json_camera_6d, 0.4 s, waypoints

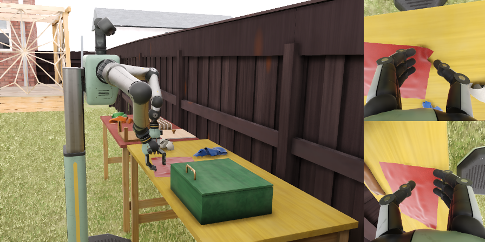R -125 239 1853, 41 88 23, -90 44 -7, 38, tips 0 -28 145, 23 27 147, 0 27 147, -23 27 147. L -177 189 2180, -1 99 15, -16 -15 98, 38, tips 0 29 145, 23 -26 147, 0 -27 147, -23 -27 147. Base. Camera 634, 1 -98 -18
{"right": {"position": [-0.125, 0.239, 1.853], "rotation": [0.162, 0.174, -0.971, -0.896, 0.439, -0.071], "gripper": 0.038, "thumb": [0.000, -0.028, 0.145], "index": [0.023, 0.027, 0.147], "middle": [0.000, 0.027, 0.147], "ring": [-0.023, 0.027, 0.147]}, "left": {"position": [-0.177, 0.189, 2.180], "rotation": [-0.987, 0.012, -0.162, -0.161, -0.152, 0.975], "gripper": 0.038, "thumb": [0.000, 0.029, 0.145], "index": [0.023, -0.026, 0.147], "middle": [0.000, -0.027, 0.147], "ring": [-0.023, -0.027, 0.147]}, "base": [0.000, 0.000, 0.000]}

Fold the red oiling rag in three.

{"right": {"position": [-0.123, 0.233, 1.856], "rotation": [0.162, 0.173, -0.972, -0.896, 0.439, -0.071], "gripper": 0.038, "thumb": [0.000, -0.029, 0.145], "index": [0.023, 0.027, 0.147], "middle": [0.000, 0.027, 0.147], "ring": [-0.023, 0.027, 0.147]}, "left": {"position": [-0.175, 0.184, 2.180], "rotation": [-0.987, 0.011, -0.162, -0.162, -0.152, 0.975], "gripper": 0.038, "thumb": [0.000, 0.029, 0.145], "index": [0.023, -0.026, 0.146], "middle": [0.000, -0.027, 0.147], "ring": [-0.023, -0.027, 0.147]}, "base": [0.000, 0.000, 0.000]}
